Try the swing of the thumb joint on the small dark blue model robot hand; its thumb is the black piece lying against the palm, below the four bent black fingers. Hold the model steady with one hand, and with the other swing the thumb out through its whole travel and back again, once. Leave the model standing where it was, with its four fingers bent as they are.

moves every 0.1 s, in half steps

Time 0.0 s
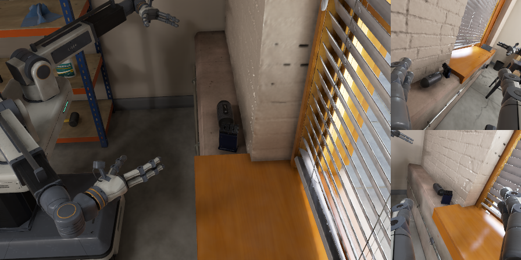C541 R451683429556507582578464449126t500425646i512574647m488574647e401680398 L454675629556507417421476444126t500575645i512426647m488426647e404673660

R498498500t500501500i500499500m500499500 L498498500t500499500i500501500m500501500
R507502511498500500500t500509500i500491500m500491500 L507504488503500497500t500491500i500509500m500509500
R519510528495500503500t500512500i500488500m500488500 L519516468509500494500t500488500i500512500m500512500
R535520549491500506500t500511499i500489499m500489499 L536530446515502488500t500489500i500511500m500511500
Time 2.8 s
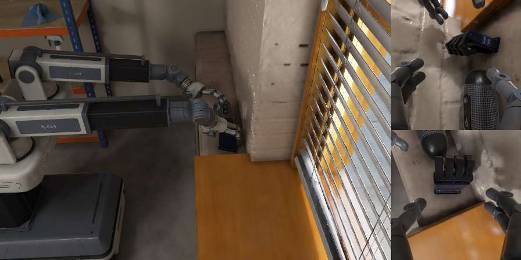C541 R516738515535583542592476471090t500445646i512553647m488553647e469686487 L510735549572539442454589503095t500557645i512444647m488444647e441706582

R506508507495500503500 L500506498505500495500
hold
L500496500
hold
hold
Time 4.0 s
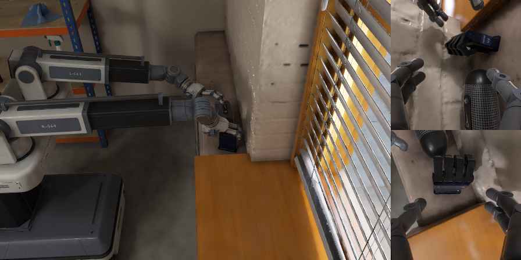C541 R516738515535584542593476471090t500445646i512553647m488553647e470686489 L510735549572539443455589504095t500557645i512444647m488444647e441707581

R501516506
R505532511
R508546523
R510550531500500498500
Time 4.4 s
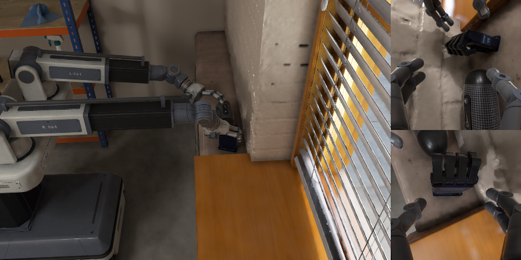C541 R518744518534584542593476471090t500445646i512553647m488553647e472692491 L510735549572539443455589504095t500557645i512444647m488444647e441707581

R509544535
R508532533
R505518528
R502510518
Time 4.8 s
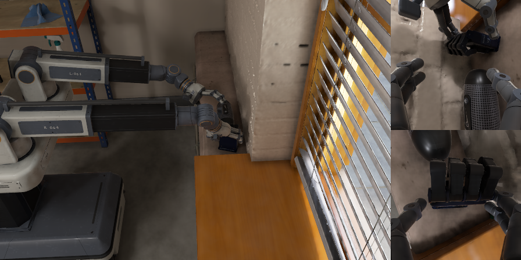C541 R520752525535584541593475471090t500445646i512553647m488553647e473698497 L510735549572539443455589504095t500557645i512444647m488444647e441707581

R501504510
hold
hold
Rt500502500
Rt500511500i500492500m500492500
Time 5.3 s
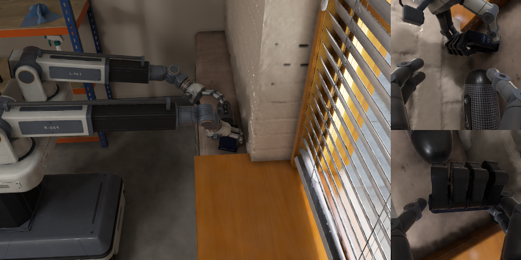C541 R520752526535584541593475471089t500447646i512553647m488553647e474699498 L510735549572539443455589504095t500557645i512444647m488444647e441707581

Rt500513500i500489500m500489500
Ri500489500m500489500
Rt500501500i500501500m500495500
Rt500494500i500499500m500500499
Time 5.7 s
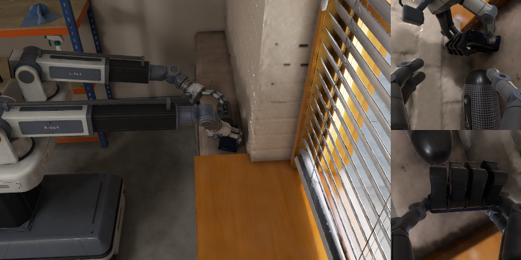C541 R520752526535584541593475471075t500454646i512547647m488544647e474699498 L510735549572539443455589504095t500557645i512444647m488444647e441707581

Rt500502500i500494500m500495500
Rt500511499i500488499m500489499
Rt500516499i500486499m500487499
R500498500
R500500500t500519497i500483498m500485498
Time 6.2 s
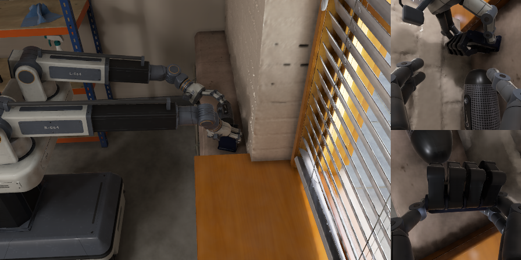C541 R520752526535584541593476471072t500454646i512544647m488541646e474699498 L510735549572539443455589504095t500556645i512444647m488444647e441707581

R498502500
Rm500485498
Rt500518498
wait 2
L505504486502502500500
L514516467502504500500
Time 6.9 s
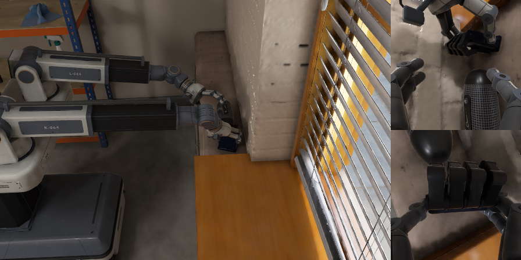C541 R520753526535584542593476471071t500454645i512544646m488541646e474699498 L510736548572539443455589505095t500557645i512444647m488444647e441707581

L527524452502504500500
L534526448
R498500499 L533522452
L529518462
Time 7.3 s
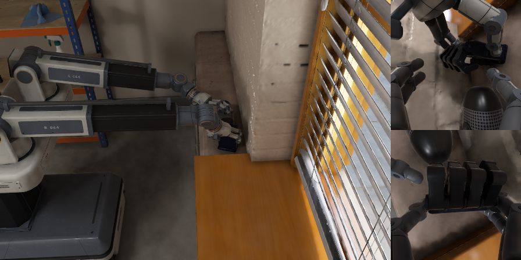C541 R520753526535584542593476471071t500454645i512544646m488541646e474699498 L517741538571539442456589506095t500557645i512444647m488444647e449712573

L524510473
L518504481
L515498488
L515496492
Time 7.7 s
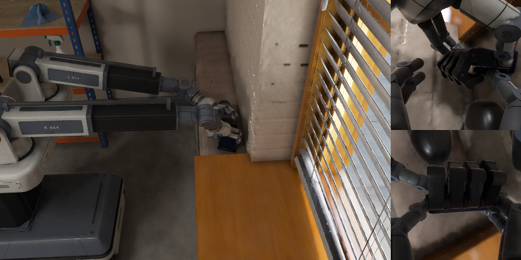C541 R520753526535584542593476471071t500454645i512544646m488541646e474699498 L521743534571539442456589506095t500557645i512444647m488444647e453713569

L510496498
R498500500 L506496499500500500500
hold
Lt500498501
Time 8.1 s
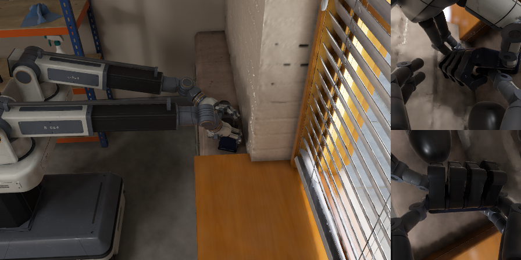C541 R520753526535584541592476471071t500454645i512544646m488541646e474699498 L522743533571540442455589506097t500559645i512444647m488444647e455713569

Lt500497501
L502498501
L503500505498498499500t500496501
L507502511498496500500
L508504516497492503500t500496501
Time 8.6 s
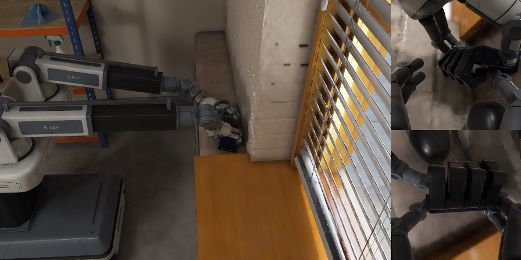C541 R520753526535584541592476471071t500454645i512544646m488541646e474699498 L522743534571541442454588505097t500558645i512444647m488444647e455713570

L511506520497492503500t500496501
L511510520497490503500
L511512518497490503500
L508514515495490503500
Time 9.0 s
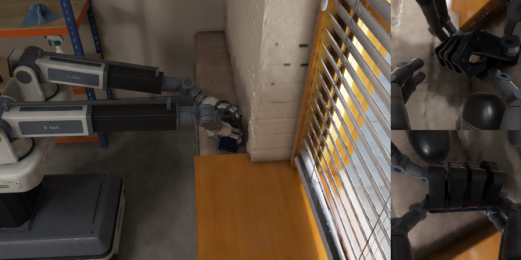C541 R520753526535584541592476470071t500454645i512544646m488541646e474699498 L524746538573542446450587500097t500558645i512444647m488444647e455714571

L507514513497492503500t500495501
L506510509498494500500
L503506505498496500500t500495501
L503506503498496500500t500494501
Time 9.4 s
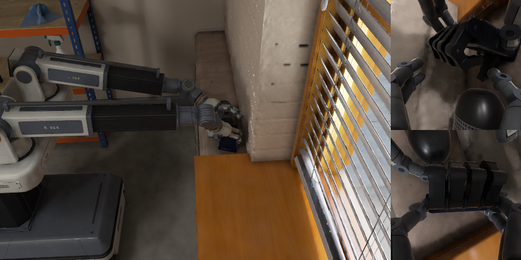C541 R520753526536584541592475470071t500454645i512544646m488541646e474699498 L525749540573543447448585496096t500558646i512444647m488444647e456716572

L503504503
L502502501500496498500
L502502501
hold
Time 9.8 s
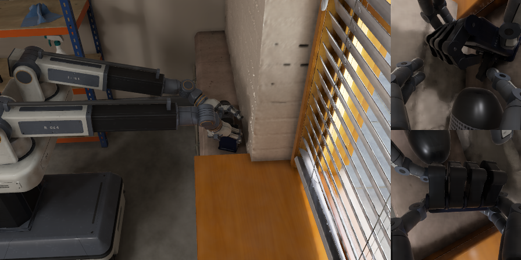C541 R520753526536584541592475470071t500454645i512544646m488541646e474699498 L525750540574543449447585495095t500557646i512444647m488444647e455717571

hold
L504498499501500498500
L504494499501502498500t500497500
L501490498501502496500
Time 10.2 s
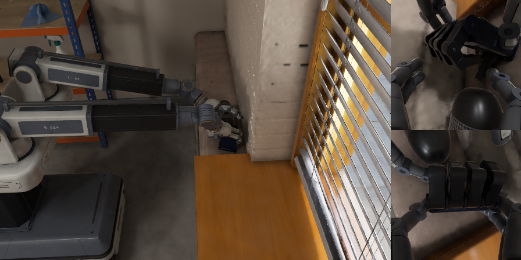C541 R520753526536584541592475470071t500455645i512544646m488541646e474699498 L525750540574544449447584495094t500556646i512444647m488444647e456717571

L501482496502506493500t500497500
L498476490504508491500
L497474486504508491500
L494476483504508491500
